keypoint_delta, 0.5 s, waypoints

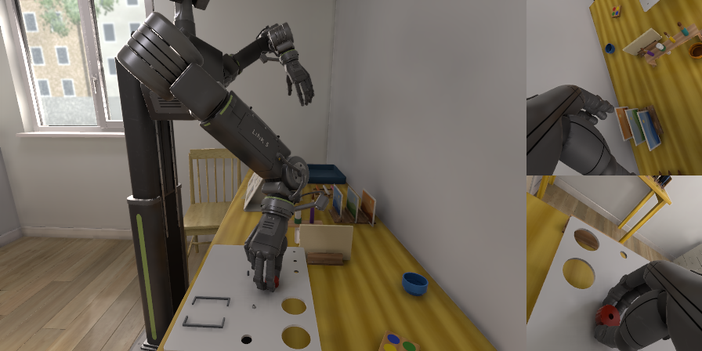R 16 305 414, 1 100 1, -45 1 -89, 19, tips 14 23 104, 20 55 105, 5 54 105, -8 35 47, -18 35 43. L 116 -34 945, 15 88 45, -41 -36 84, 81, tips 13 10 103, 18 -89 104, 3 -90 105, -11 -90 102, -24 -88 86. Base. Camera 406, 0 25 97, 100 0 0

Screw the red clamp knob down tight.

R501498500518500487479500511t500498501i500501500m500502500r500499501l501499501 L499500500 B500500500
